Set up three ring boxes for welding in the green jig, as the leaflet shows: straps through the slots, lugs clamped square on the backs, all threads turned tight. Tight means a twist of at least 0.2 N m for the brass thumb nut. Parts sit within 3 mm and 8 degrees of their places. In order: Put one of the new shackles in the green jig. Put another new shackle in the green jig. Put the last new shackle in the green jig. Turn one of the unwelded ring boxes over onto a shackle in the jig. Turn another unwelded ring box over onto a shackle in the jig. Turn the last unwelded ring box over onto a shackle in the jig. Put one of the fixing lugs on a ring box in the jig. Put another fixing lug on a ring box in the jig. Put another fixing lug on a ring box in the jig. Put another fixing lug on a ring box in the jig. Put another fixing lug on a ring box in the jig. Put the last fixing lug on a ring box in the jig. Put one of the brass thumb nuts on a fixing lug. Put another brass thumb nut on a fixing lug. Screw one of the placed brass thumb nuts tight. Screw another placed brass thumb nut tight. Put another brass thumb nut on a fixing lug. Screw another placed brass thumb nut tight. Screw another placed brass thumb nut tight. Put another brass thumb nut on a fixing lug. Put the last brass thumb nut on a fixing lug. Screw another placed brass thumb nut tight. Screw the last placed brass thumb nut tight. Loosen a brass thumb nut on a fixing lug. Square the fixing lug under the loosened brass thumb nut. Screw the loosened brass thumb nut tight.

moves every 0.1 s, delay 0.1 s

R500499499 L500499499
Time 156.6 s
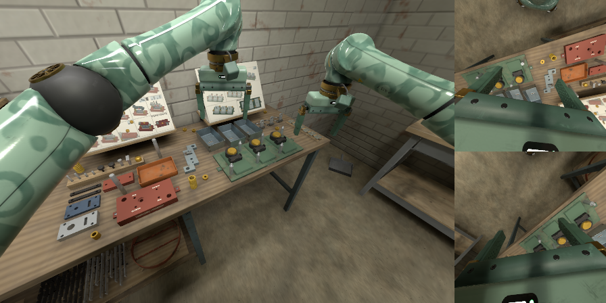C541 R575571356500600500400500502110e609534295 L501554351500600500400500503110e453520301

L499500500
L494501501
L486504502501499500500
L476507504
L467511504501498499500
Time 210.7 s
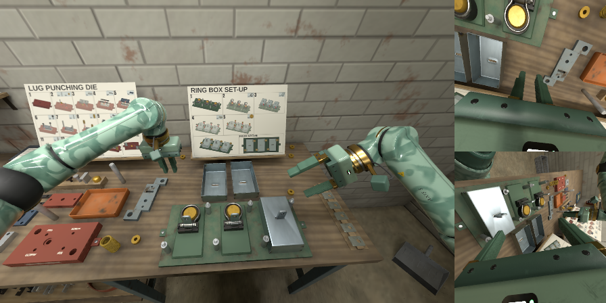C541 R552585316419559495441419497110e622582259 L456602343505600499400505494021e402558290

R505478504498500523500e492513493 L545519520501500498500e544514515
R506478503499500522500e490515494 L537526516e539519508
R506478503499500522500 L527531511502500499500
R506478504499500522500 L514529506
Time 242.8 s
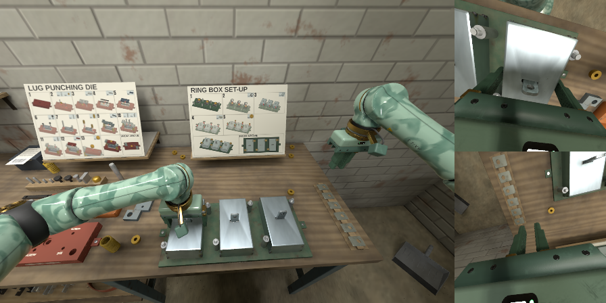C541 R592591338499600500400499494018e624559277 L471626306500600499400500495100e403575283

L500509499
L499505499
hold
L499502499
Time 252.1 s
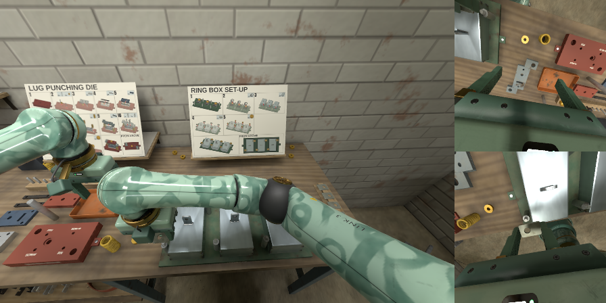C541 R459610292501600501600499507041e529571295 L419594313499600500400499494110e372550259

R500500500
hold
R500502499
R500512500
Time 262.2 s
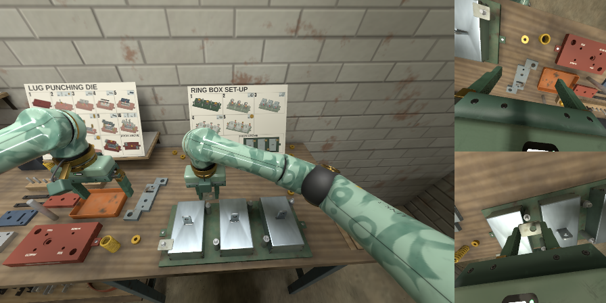C541 R487610323501600500600499506041e556570304 L419594313499600500400499494110e373550259

hold
hold
hold
R501509500
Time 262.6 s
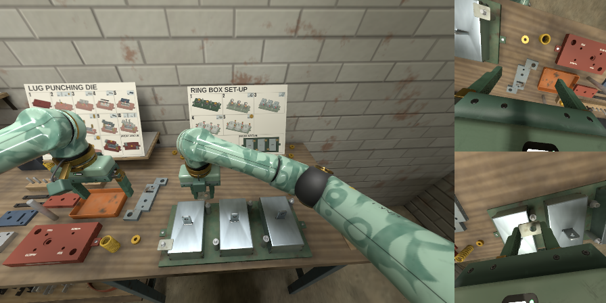C541 R484610323500600500600500506041e552570303 L419594313499600500400499494110e372550259

R501518500
R501521500
R501519499500500500500
R501514499
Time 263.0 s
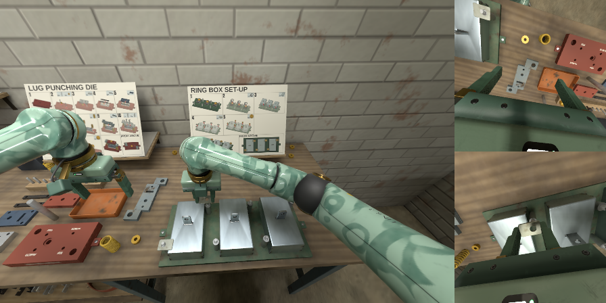C541 R485618323500600500600500506041e552574301 L419594313499600500400499494110e372550259

R500509500
R500507500
R500507499
R500507499
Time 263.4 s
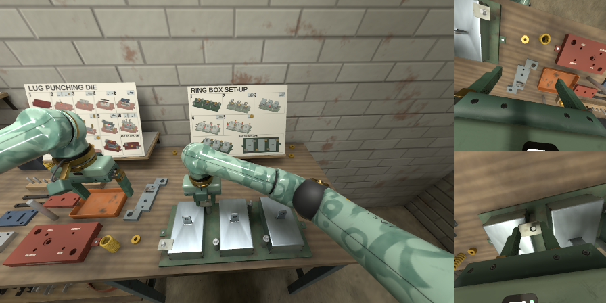C541 R485622323500600500600500506041e552577299 L419594313499600500400499494110e372550259

R500506500
hold
R501501500
hold
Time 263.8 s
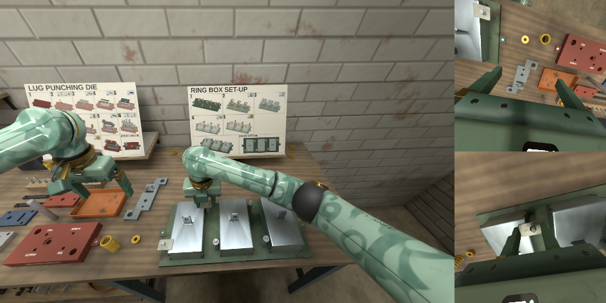C541 R485624323500600500600500506041e552578299 L419594313499600500400499494110e372550259

hold
R500499500500500500513
hold
hold
hold
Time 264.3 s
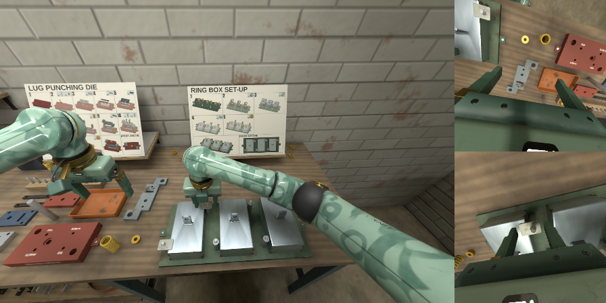C541 R485624323500600500600500506054e552579298 L419594313499600500400499494110e372550259

R500498499
R500487499
R502474499
R511463499
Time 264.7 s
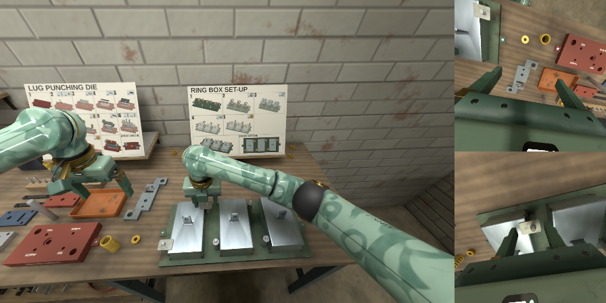C541 R485622323500600500600500506054e552577299 L419594313499600500400499494110e372550259

R522461498499500500503
R539474497e538486508
R552491495e550498500
R559499494e556502495
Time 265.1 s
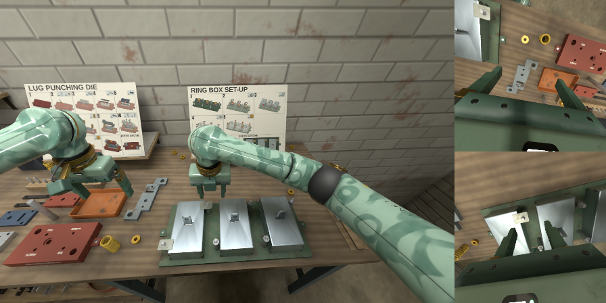C541 R494608322500600500600500506057e562569304 L419594313499600500400499494110e372550259

R560500494e556501490
R559501494e555500485
R559500494500500499500e554500481
R560501494e552500476
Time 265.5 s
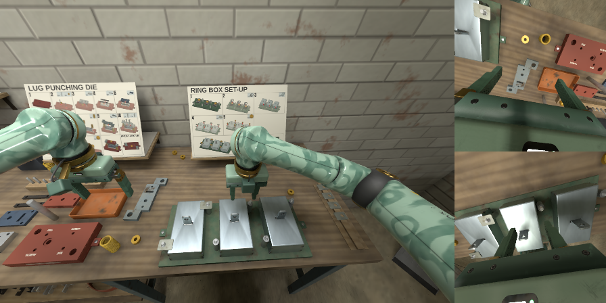C541 R519608320499600500600501506057e586570300 L419594313499600500400499494110e372550259

R560501495e550498472
R560500494e548497468
R560500494
R560501494
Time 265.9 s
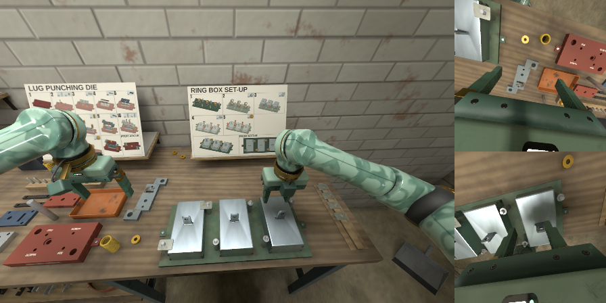C541 R545608318499600500600501506057e608570288 L419594313499600500400499494110e372550259

R560501494
R560500495
R560500495
R559500494
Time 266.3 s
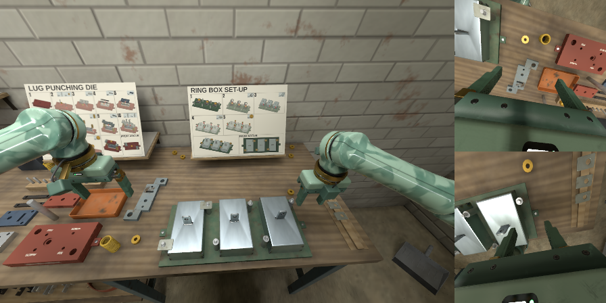C541 R570608315500600500600500506057e626565271 L419594313499600500400499494110e372550259

R559501494
R559501494
R557504495
R544520496
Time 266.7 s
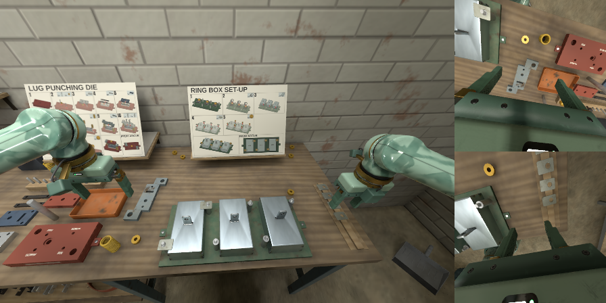C541 R596608313500600500600500506057e636555253 L419594313499600500400499494110e372550259

R527535497
R513536499
R503529499
R499516499
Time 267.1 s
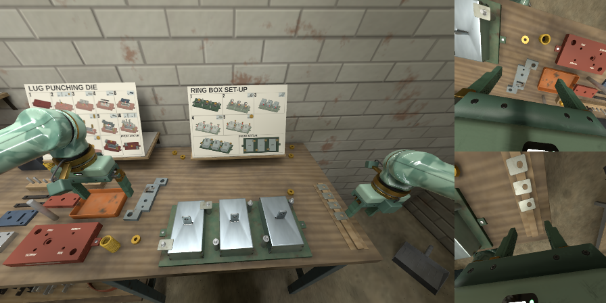C541 R609620312500600499600500506057e639551247 L419594313499600500400499494110e372550259

R499505499
hold
hold
R499509508
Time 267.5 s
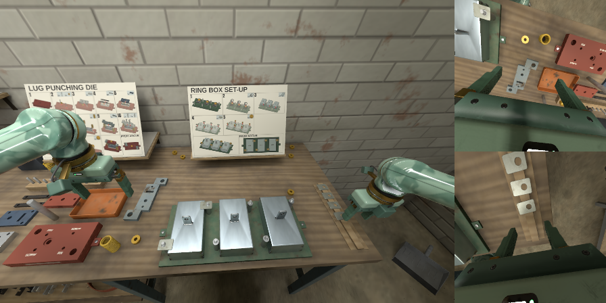C541 R609624312500600500600500506057e638553248 L419594313499600500400499494110e372550259

R498519516500498500500
R497523518
R498522515501498500500
R498519509
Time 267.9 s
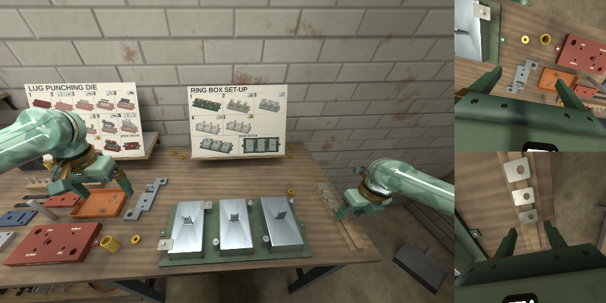C541 R609631317500600499600500508057e635561252 L419594313499600500400499494110e372550259

R499516503
R500509501
hold
hold
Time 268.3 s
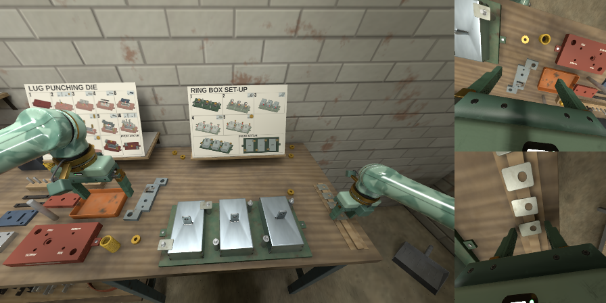C541 R608638319500600500600500509057e633566253 L419594313499600500400499494110e372550259

R500499499500500500460
R500500499500500500460
R500500500500500500460
R500500500500500500490
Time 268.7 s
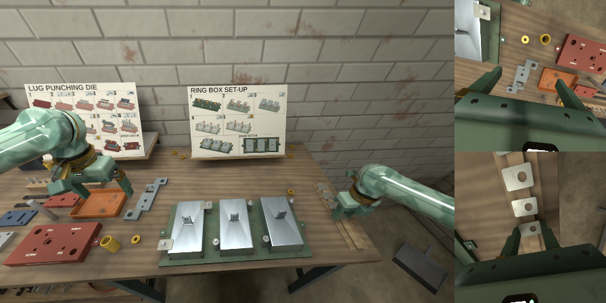C541 R608638319500600500600500509041e633566253 L419594313499600500400499494110e372550259

R500500500500500500490
R500500500500500500490
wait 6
R501487500
R502473501
R503459502
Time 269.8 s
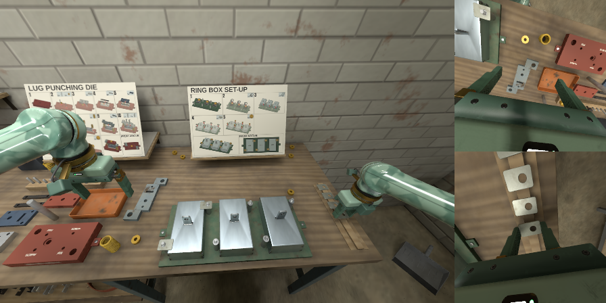C541 R609634319500600500600500509041e633565253 L419594313499600500400499494110e372550259

R503450502500501500500
R499445501499504500500
R491448499499510500500
R473465494499523500500
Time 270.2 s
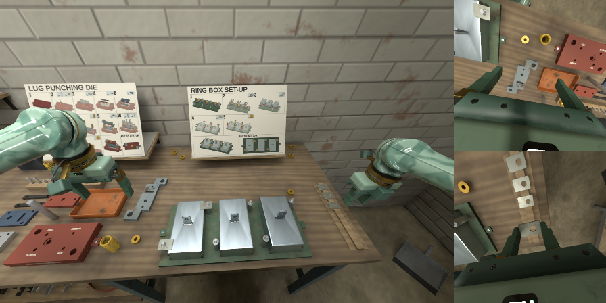C541 R609613320500600501600500504041e636557253 L419594313499600500400499494110e372550259

R456483489499536501500
R447495487499542501500
R445500487499543500500
R443502487499544500500
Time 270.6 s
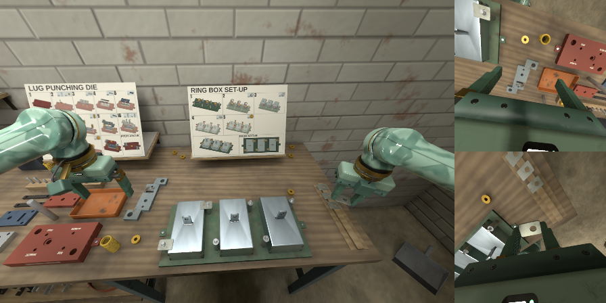C541 R590606316500600500588500453041e635556258 L419594313499600500400499494110e372550259

R443502486500545501500
R445501486500544501500
R446501486499543501500
R444502486499544501500
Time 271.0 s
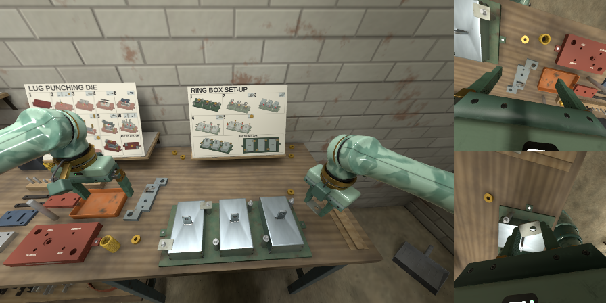C541 R566607310500600500541500409041e628561270 L419594313499600500400499494110e372550259

R444502486500545500500e467506538
R445502487500545500500e463504538
R446501487499544501500e460500536
R446501486499544501500
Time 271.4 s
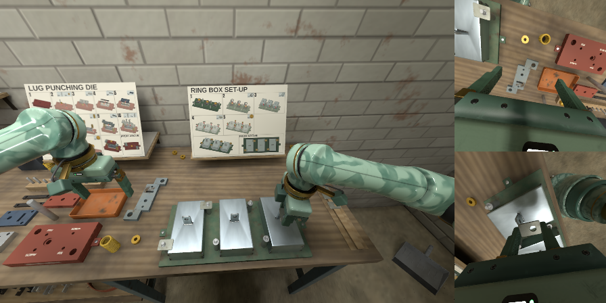C541 R542608305501600500476500403041e614563287 L419594313499600500400499494110e372550259

R445502486500544501500
R445502486500544501500
R445501486500544501500e447493524
R447501487500543501500e447494519
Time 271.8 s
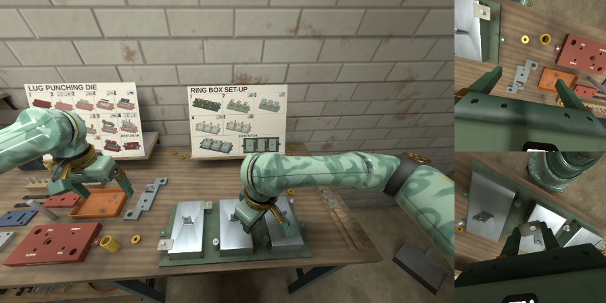C541 R518610299501600500422501438041e592559301 L419594313499600500400499494110e372550259

R449502487500541502500
R459501490500533502500
R471500493499523501500
R485500496499513501500
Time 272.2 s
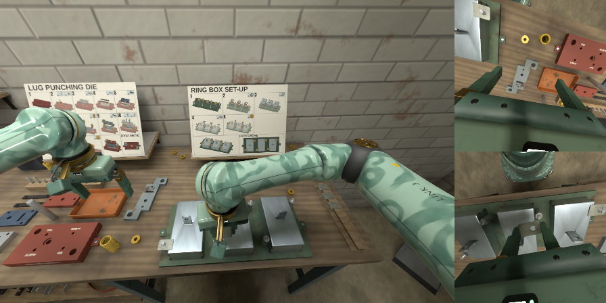C541 R499610294500600501401501487041e571555308 L419594313499600500400499494110e372550259

hold
R500499500500501501500
hold
R500501500
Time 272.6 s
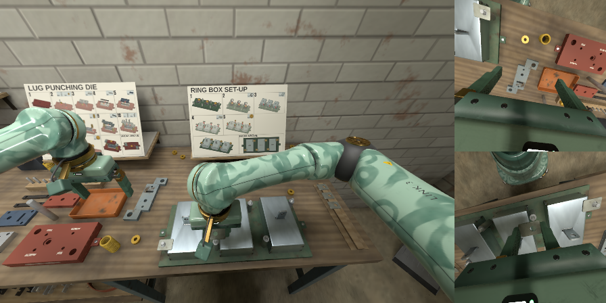C541 R496610294500600500400500494041e567554308 L419594313499600500400499494110e372550259

R499509500
R499518500
R499520500e501520495
R499517500
